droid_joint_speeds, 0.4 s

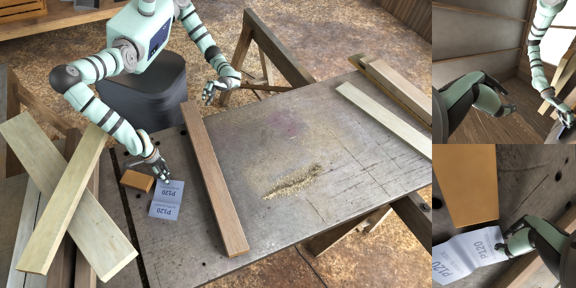R joints 41 122 -61 111 -65 25 40, 458 -546 22, 70 -42 -58, -17 69 -71, 0, tips 13 31 104, 13 47 105, 5 37 56. L joints 64 1 -32 77 138 -50 -80, 480 -236 163, -3 -96 -28, 21 27 -94, 13, tips 13 -21 105, 13 -58 105, 5 -36 62. Torso joints 112. Camera 828 -969 1002, -22 54 -81, 92 39 0

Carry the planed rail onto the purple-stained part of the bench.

[0.23, 0.17, -0.06, 0.23, -0.02, 0.15, 0.12, 0.91, 0.000, -0.004, 0.000, 0.000, 0.004, 0.000, 0.000, -0.001, 0.006, -0.01, 0.00, 0.00, -0.01, 0.01, -0.01, -0.01, 0.83, 0.000, 0.000, 0.000, 0.000, 0.000, 0.000, 0.000, 0.000, 0.000, 0.002]
